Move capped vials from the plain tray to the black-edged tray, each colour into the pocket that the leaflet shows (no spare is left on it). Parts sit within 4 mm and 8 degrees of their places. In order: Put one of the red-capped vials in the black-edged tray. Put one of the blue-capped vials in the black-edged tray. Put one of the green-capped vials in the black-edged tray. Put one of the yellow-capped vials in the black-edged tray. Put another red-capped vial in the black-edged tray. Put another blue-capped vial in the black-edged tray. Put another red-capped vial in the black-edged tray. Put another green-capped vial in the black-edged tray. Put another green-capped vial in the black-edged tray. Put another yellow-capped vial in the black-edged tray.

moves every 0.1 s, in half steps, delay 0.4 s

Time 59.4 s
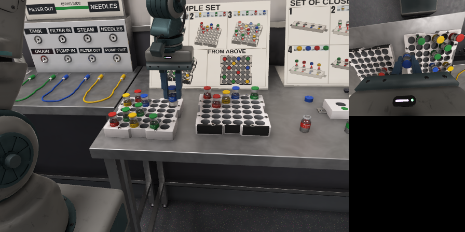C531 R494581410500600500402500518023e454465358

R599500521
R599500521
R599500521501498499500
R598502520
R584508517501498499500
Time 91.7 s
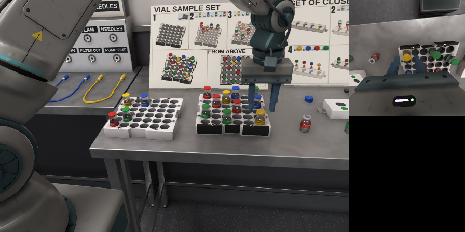C531 R550587400500600500401500515041e484483365

R437416475
R442430477
R453448479
R469468486
R482482493
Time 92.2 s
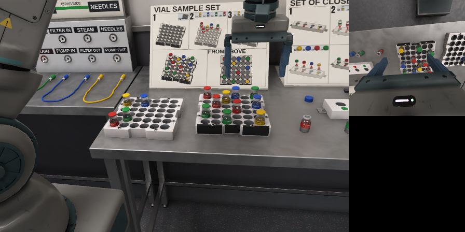C531 R541561397500600501401500515110e471469355

R491492497
hold
hold
hold
hold
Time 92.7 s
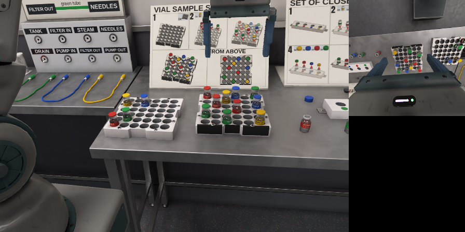C531 R530549392500600500401500515110e461462346

hold
hold
hold
hold
hold
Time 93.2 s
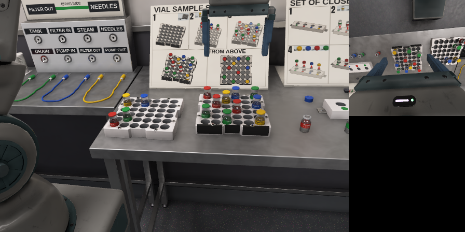C531 R530549392500600500401500515110e460462346

hold
hold
hold
hold
hold
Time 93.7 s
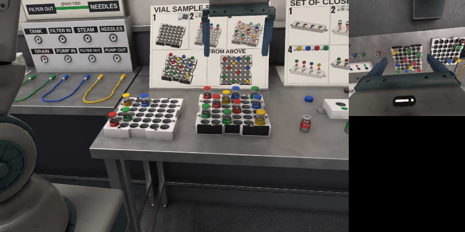C531 R530549392500600500401500515110e460462346

done
